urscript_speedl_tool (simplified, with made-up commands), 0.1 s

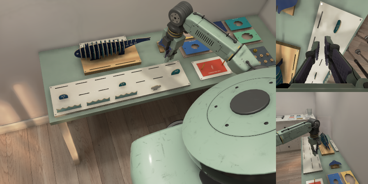R 215 866 733, 0 100 1, 59 1 -81, 12. Base. Camera 971, 8 85 52, 100 -9 0

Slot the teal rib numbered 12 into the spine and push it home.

speedl(in_tool([0.109, 0.131, 0.115, -0.02, 0.00, 0.89]), a=5)
rq_move(229)
set_base([0.000, 0.000, 0.00])
